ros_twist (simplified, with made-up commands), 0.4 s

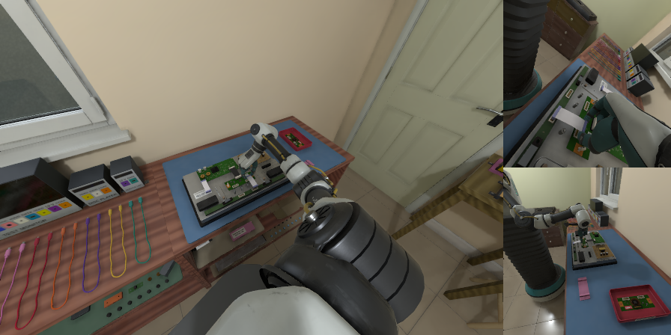R 434 -437 100, 0 0 -100, 26 97 0, 10, tips 15 30 124, 16 65 125, 6 45 63, -10 42 56, -22 42 51. Base. Head -46 46. Camera 51 -64 713, 48 -50 -72, -72 -70 0

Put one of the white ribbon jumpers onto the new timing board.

twist: {linear: {x: -0.003, y: -0.003, z: -0.021}, angular: {x: 0.00, y: 0.00, z: -0.06}}
gripper: {position: 0.000}
thumb: {thumb_x: 0.000, thumb_y: 0.000, thumb_z: 0.000}
index: {index_x: 0.000, index_y: 0.000, index_z: 0.000}
middle: {middle_x: 0.000, middle_y: 0.000, middle_z: 0.000}
ring: {ring_x: 0.000, ring_y: 0.000, ring_z: 0.000}
little: {little_x: 0.000, little_y: 0.000, little_z: 0.000}
cmd_vel: {linear: {x: 0.000, y: 0.000}, angular: {z: 0.000}}
head: {pan: 0.00, tilt: 0.00}
